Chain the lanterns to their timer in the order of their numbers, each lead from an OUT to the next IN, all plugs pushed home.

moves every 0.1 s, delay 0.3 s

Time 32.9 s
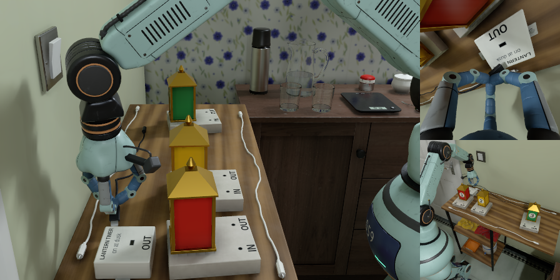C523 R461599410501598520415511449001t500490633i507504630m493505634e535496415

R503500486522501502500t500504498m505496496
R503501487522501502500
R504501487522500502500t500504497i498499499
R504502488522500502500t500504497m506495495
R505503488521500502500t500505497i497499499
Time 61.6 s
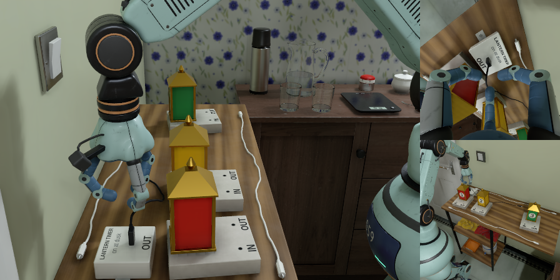C523 R469589401500600505447496585031t500476632i520511632m479512632e543487416

hold
hold
R500493500
R500486500
R500483500
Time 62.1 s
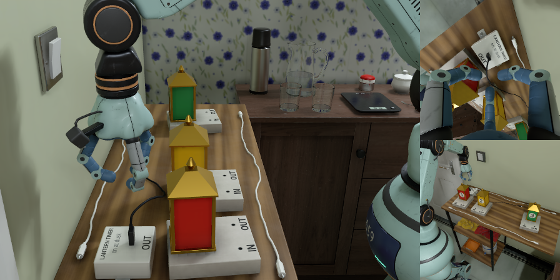C523 R469582401500600505447496585031t500476632i520512632m479512632e546484417

R500484500
R500490500
hold
hold
hold
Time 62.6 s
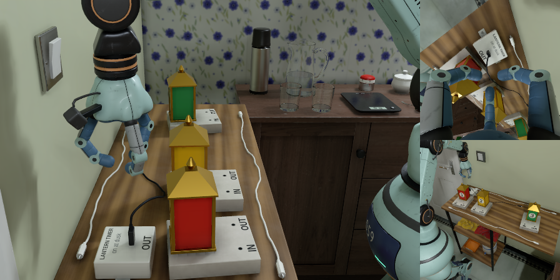C523 R469575401500600505447496585031t500476632i520512632m479512632e548482418

B499496500
B498490500
B497483501
B496476501
B495472501
B494469501
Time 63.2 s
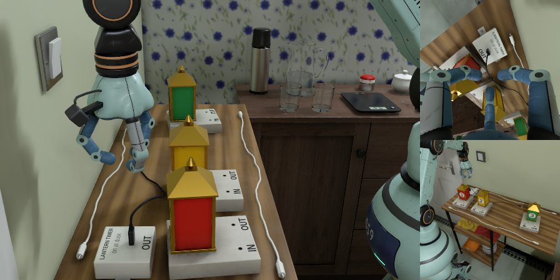C523 R470575403500600505447496585031t500476632i520512632m479512632e548482419

B494467502
B494467502
B494469501
B495472501
R500500499 B496477501
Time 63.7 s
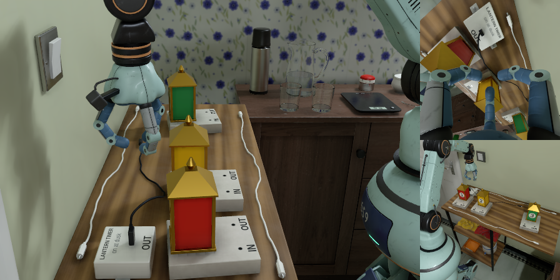C523 R472575419500600505446496584031t500476632i520512632m479512632e551482435

B497483501
B498489500
hold
hold
hold
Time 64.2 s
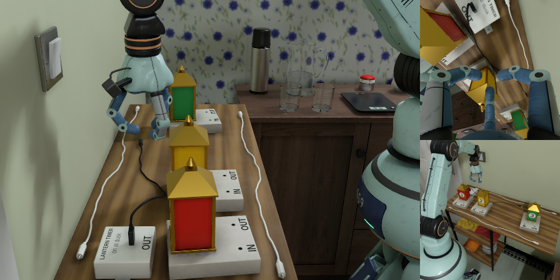C523 R474575432500600504446496584031t500476632i520512632m479512632e553482449

hold
hold
hold
hold
R499499501500499500500t500501500i499500500m501500500
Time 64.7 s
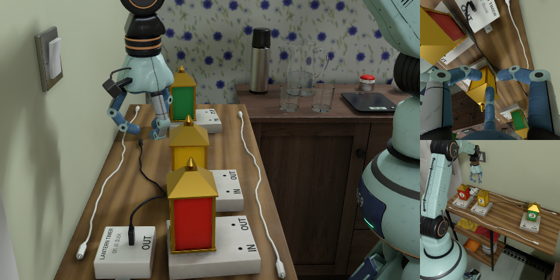C523 R474575432500600505446496584031t500476632i520512632m479512632e553482450

R497496507500494500500t500503499i498499499m502499499
R495494515500486499500t500505498i495497497m505497497
R492497524499473498500t500501500i498499500m501499500
R490502530499462498500t500499501i501501501
R488506534499457498500m498501502
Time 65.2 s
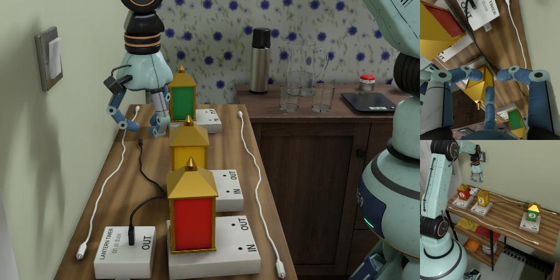C523 R473574434500600505440496580028t500478632i519511632m481511632e553482450

R488508537499455498500i502501501
R490511539500453499500
R491513541500452499500
R493515541499452499500
R493517540499453499500
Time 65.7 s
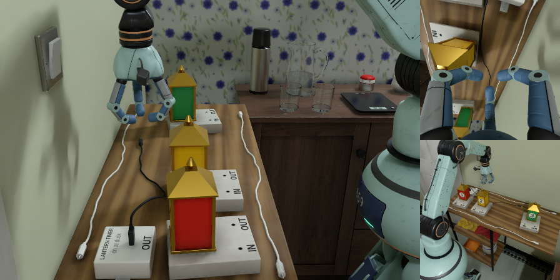C523 R468576452500600503402500519028t500478632i519511632m481511632e550484457

R494519541500453499500
R494519540500453499500
R493520540500453499500
R493521540500453499500
R493522541500453499500
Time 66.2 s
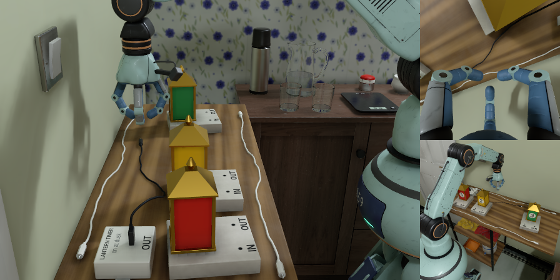C523 R464585474500600501424501435028t500478632i519511632m481511632e545489466

R492521540499453500500
R491523540499452500500
R491524540500454500500
R491526538500456500500
R491526534500462501500
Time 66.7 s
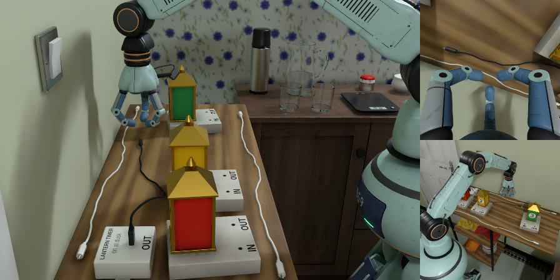C523 R460596496500600500501500400028t500478632i519511632m481511632e538499477

R492526527500476501500
R493524519500490501500
R496515509
hold
hold
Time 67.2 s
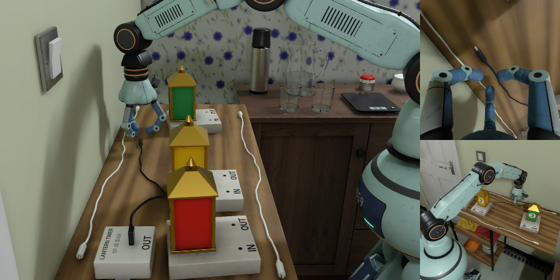C523 R455610514500600499561499421028t500478632i519511632m481511632e532514488

hold
hold
hold
hold
R499505500
R499511500500499499500
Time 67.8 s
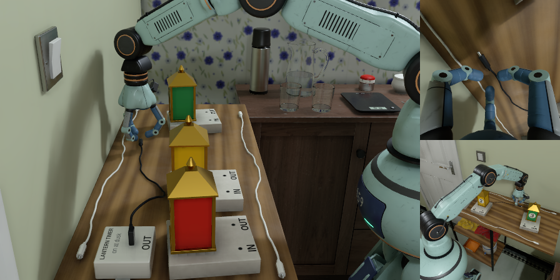C523 R454613516499600499561500421028t500478632i519511632m481511632e531518489

R499514500
R499514500
R499513500
R500511500
R500506500
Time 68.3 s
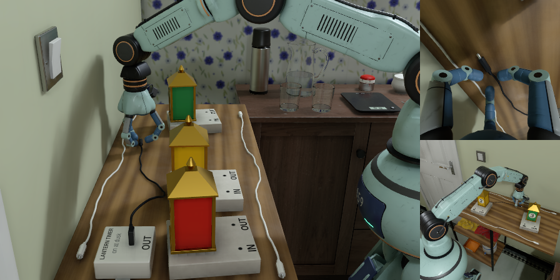C523 R454618516500600499562499422028t500478632i519511632m481511632e529521490

R500502500
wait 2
Rt500505500i496498500m504498500
R500501500
R500500500i496498500
Rt500503500i496498500m504498500
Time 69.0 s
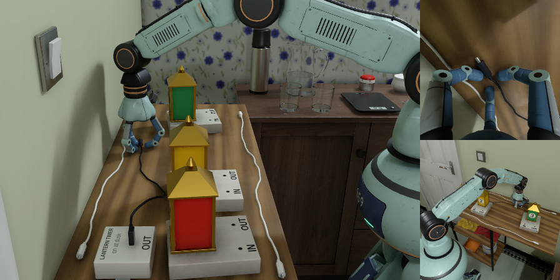C523 R454621516500600500562500422028t500478632i519511632m481511632e529523490

Rt500503500i496498500m504498500
Rt500503500i496498500
Rt500504500i496497500m504498500
Rt500499500i496497500m504498500
Ri496497500m504498500
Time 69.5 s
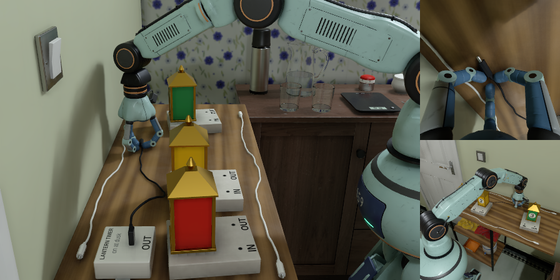C523 R454621516500600500562500422014t500485632i513508632m487508632e529523490

Ri501500500m504497500
Rm504497500
Rm505497500
Rm505497500
Rm505497500
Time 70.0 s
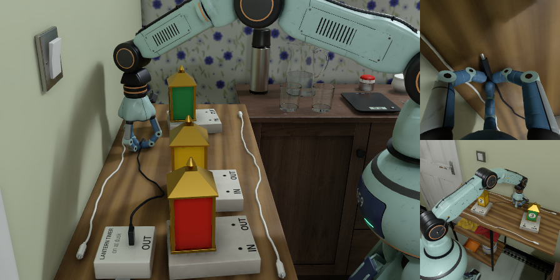C523 R454621516500600500562500422009t500484632i511506633m491505633e529523490

R500501500m505497500
Rt500501500i498500499m501499499
Rt500503499i494498497m503498497
Rt500504498i493498496m504498496
hold
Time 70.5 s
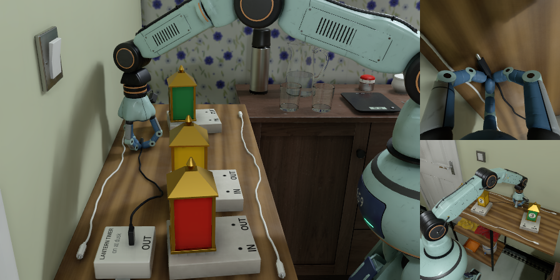C523 R454621516500600500562500422006t500484632i513506633m497502633e529523490

Ri494498497
Rt500501500
Ri495499498m504499498
hold
hold
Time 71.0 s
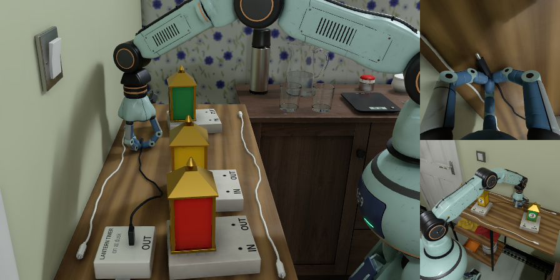C523 R454621516500600500562500422003t500487631i512505632m496501632e529523490

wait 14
R500495500
R500488498i494499497m505499497
R501478489i495499498m504499498
R503471478500501500500
R505468467500505500500
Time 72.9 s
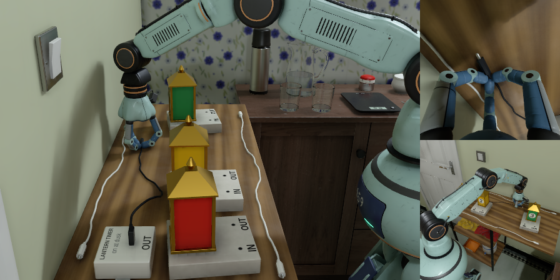C523 R454620516500600500562500422004t500487632i512505633m496501633e529523490

R506468459500508500500
R506471456500510499500
R506473455500511499500
R506475453500512500500m505499497
R506476452499512500500m504499498
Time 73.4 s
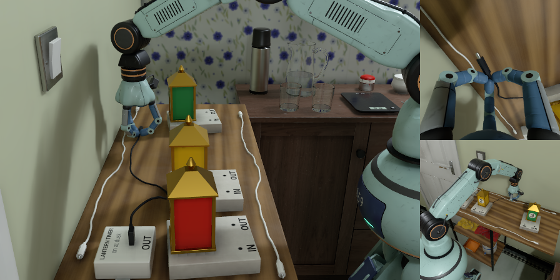C523 R456605502499600500557500418003t500487632i512505633m496501633e533508482

R506478451499512499500m505499497
R505480451500513499500m504499498
R506482449500514500500t500502500m505499497
R506484448500514500500t500502499i494498496m505498496
R505486448499514500500i493498496m506498496
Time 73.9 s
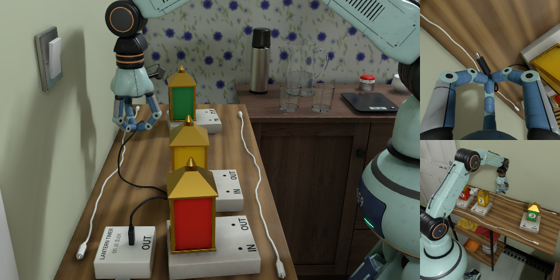C523 R459592476500600500537500407003t500487632i512505633m496501633e539496469

R504488447499515499500t500503499
R504490448500515499500t500503498i492497495m507497495
R504492448500515500500
R503493447499515500500
R503494446499516500500t500502499i493498496
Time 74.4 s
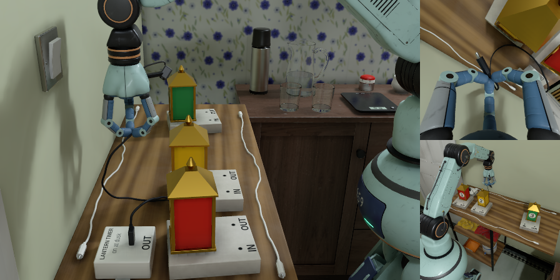C523 R462583448500600500511500401003t500488632i512505633m496501633e543491456

R502496446500517500500i492498496
R503499446500516500500
R504502446499515500500
R506503447499515500500
R510505449500515500500
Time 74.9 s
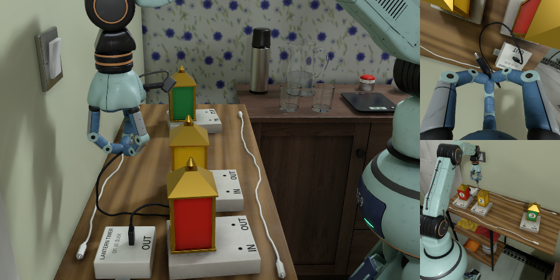C523 R464579418500600500481500402002t500489631i512505633m496501633e543493444

R515508450500513500500t500503499
R524509454499508500500
R532509460499504500500t500504501i498501499m501501499
R537508470500505500500
R539507480500509501500t500505500
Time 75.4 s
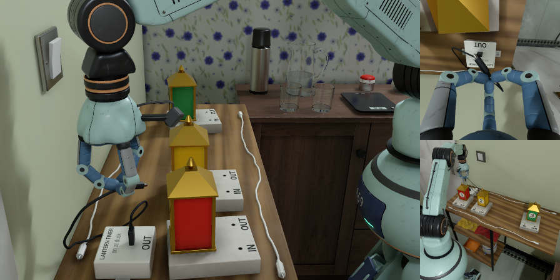C523 R469582390501600500455500411002t500489632i511504633m496500633e543500430

R539505498501521506500t500505500
R538505513503531512500t500506500
R533505516504530519500t500506499
R528506512505526525500t500507499
R525508507505521527500t500503497i496496497m504496496
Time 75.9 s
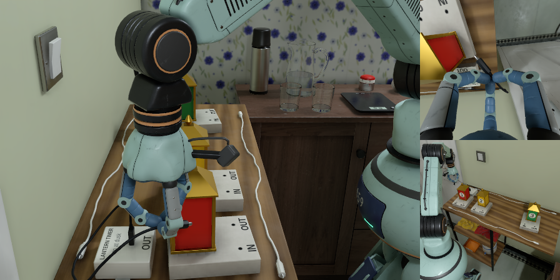C523 R488586376497600501438499422002t500492633i511507634m495503634e554491425

R525511504505517529500t500505496i493494495m507493494
R524514506504514529500t500505495i492494494m508492493
R524520514504511528500
R522523523504508526500
R517519532505504524500
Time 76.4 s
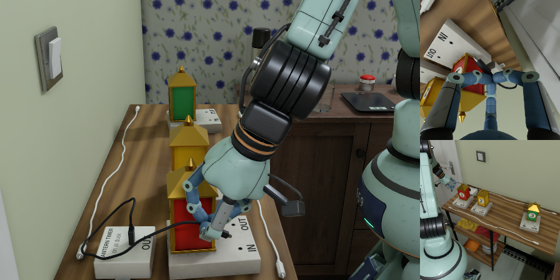C523 R503590383457588518416469455001t500495634i511507634m496505634e570479424

R508512535506501519500
R497507530505500513500
R490503520503500507500
R492501510501500503500
R497500504
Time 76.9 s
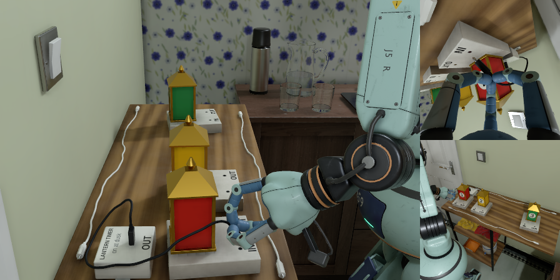C523 R512599397425559532433437459001t500495633i511507634m496505634e572485413

hold
hold
hold
hold
hold
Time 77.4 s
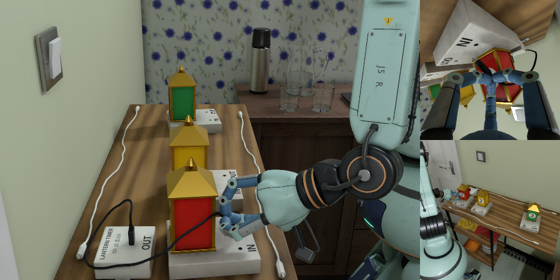C523 R509600403422553533438434458001t500495633i512507634m496505634e569486413

hold
hold
R501499499494501500500
R503498498487502499500
R503499498484503498500
R503501498485502498500
R502501498491501498500
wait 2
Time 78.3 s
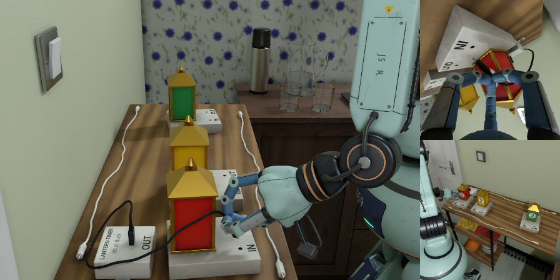C523 R510600402423558526436429470001t500495633i512507634m496505634e570483416

R500500500500500500500
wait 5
R501503500497501500500t500505497i493496495m506494495
R501506500494501499500i493496496
R500507501494501499500
R499505502496500499500t500504497i494496496m505494495
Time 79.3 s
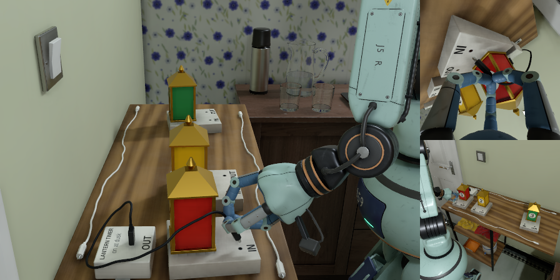C523 R510600401424562522435428476001t500495633i512507634m496505634e571481418

R499504502
R499504502499500500500i494497496
R499504501m505495496
R500503500t500504498
R502502500499500495500
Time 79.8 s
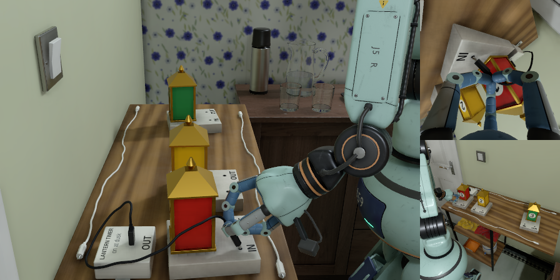C523 R510603402425564518433427483001t500494633i511506634m496505634e570482419

R503500500498500491500
R503500500497500489500i495496496
R504500499497501488500
R504500499497501488500
R504500499498500489500
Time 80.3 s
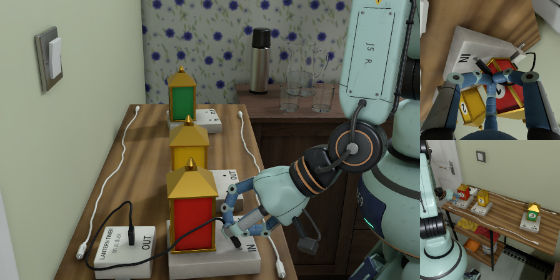C523 R510604402430569517429431484001t500495633i511508634m496506635e570481421

R502501500498499493500
R501502500499500497500
hold
hold
hold
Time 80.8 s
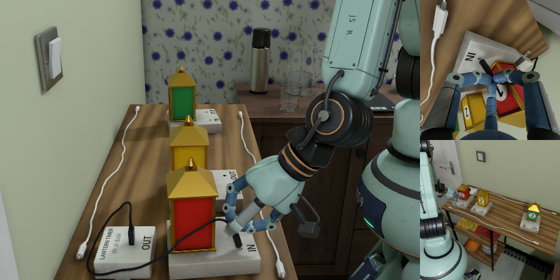C523 R512603402443581513418444488002t500495634i512508634m497506634e571477428

R502502500499500494500t500505496i492494495m507492494
R503502500498500488500t500507495i490493493m508491492
R503502500497500486500m509491492
R503502500496500486500
R504502500496500486500
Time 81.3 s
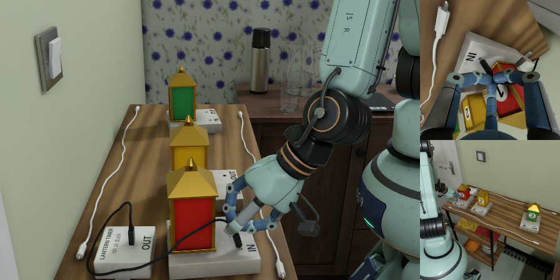C523 R512603401446583513416448489002t500495633i512508634m497506634e571476429

R503501499497500486500
R503502500497500486500
R502503499497500486500
R501506499498500490500
R500509498499500495500
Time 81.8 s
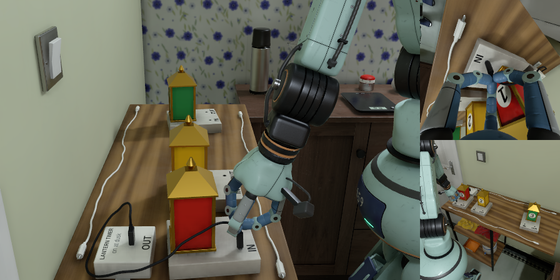C523 R515604401469595507405470492001t500495633i512508634m497506634e570475434

R499511499
R500513499
R500516499
R500518499m507491494
hold
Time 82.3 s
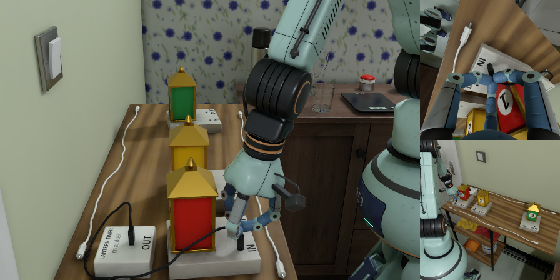C523 R515605401482598504402483493001t500496632i513508633m498506633e567476435

hold
hold
hold
hold
hold
R501506498t500505498i488493496m507493495
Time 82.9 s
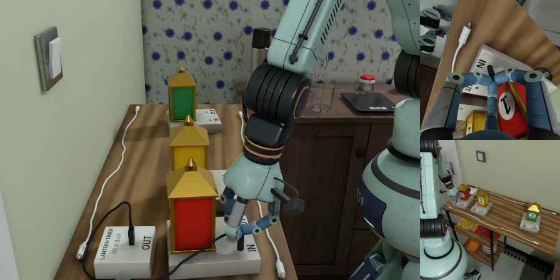C523 R515607401482598503402482493002t500496631i514509631m498506632e566477434

R501500498t500497500i493496499m499497498
R500500498t500487502i501501500m489503500
R501499498t500482501i506503501m483507500
R504488498t500482502i507505501m483506501
R507472498t500491500i506503501m490504501
R512465497t500498499
R516464495i501500500m499500500
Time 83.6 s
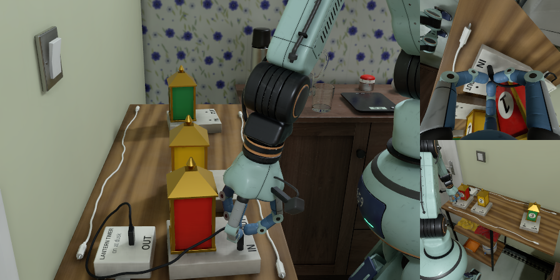C523 R515606401483598504402483493014t500485633i515509632m490508632e566477434

R517466493t500501500
R517471494
R510484496
R503495498
hold
